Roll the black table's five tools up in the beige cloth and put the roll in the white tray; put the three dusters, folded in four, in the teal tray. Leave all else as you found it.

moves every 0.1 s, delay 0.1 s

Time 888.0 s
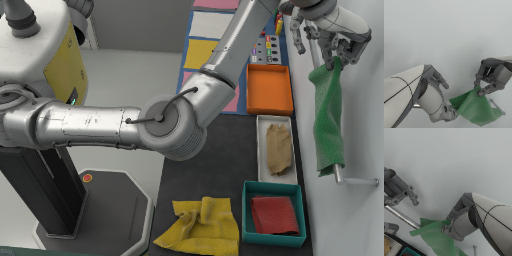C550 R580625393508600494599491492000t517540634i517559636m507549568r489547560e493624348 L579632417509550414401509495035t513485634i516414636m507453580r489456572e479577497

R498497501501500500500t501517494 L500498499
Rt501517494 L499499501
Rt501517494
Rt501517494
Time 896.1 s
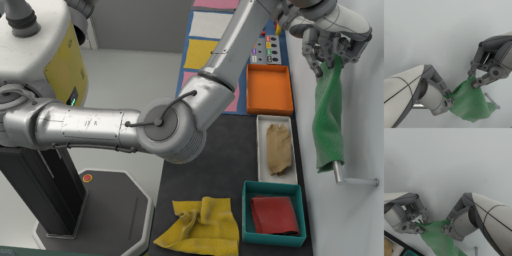C550 R580624393510599497599490492000t517540634i517559636m507549568r489547560e493625346 L581640404501550413400507502000t517461632i518442633m507452568r489454560e486585490

R492493497508492489500t501517494 L494487502508492488500t501487496i502512496
R492492496509491488500t501517494 L494486502509491487500t501487496
R493492497510491487500t501517494 L495487503509491487500t501487496
R493493497510491488500t501517494 L495486502509492488500t501487496i501513495
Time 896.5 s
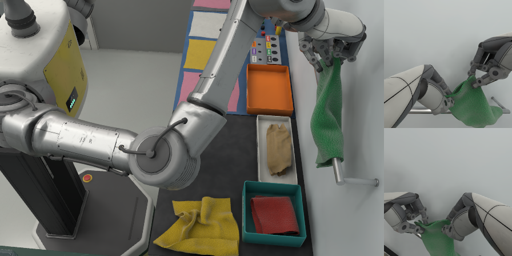C550 R578622392525596510597474501000t517540634i517559636m507549568r489547560e490632335 L580636405519557420403523493000t517461633i519442634m507452567r489454560e482580491

R494493497510491489500t501516494 L495486502510492489500t501486496
R494491495510492490500t501516494 L494485500510492490500t501486496
R494489493511493493500t501516494e491514483 L493483498511493493500t501486495i502514494
R496488492512494496500t501516494e493510488 L493482497512494497500t501486495e471482451
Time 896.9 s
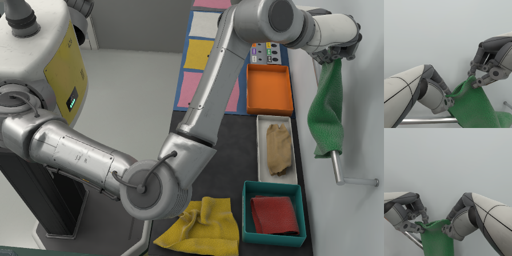C550 R576618391540587529590457508000t517541634i517560636m507549568r489547560e485642324 L579630406539563434410541486000t517460633i518442635m507452567r489454560e474572485

R497487491512495499500t501516494 L494480496512494498500t501486495i503515494e468486447
R498488491511495500500t501516494 L495478495511495498500t501486495e479493467
R498487492511495500500t501516494 L495476495511495499500t501486495e497498498
R499487493512495500500t501516494 L494478496512495500500t501486495e510503517
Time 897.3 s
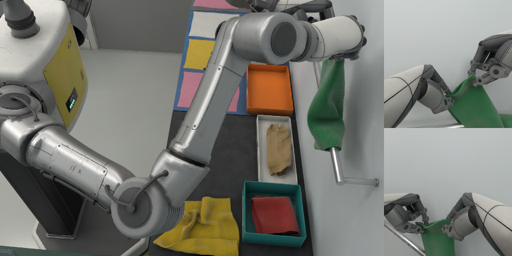C550 R575612387538580546588454507000t517541634i517560636m507549568r489547560e483645320 L577621404547572449413547486000t517460633i519442635m507452567r489454560e464568473

R499487493512495500500t501516494 L494479497512495501500t501486495e514506518
R497486491512495499500t501516494 L493478496511496501500t501486495e513507510
R495485490511496499500t501516494 L492478493510497500500t501486495e511507505
R495485490509497499500t501516494 L492478492509498499500t501486495e510507501
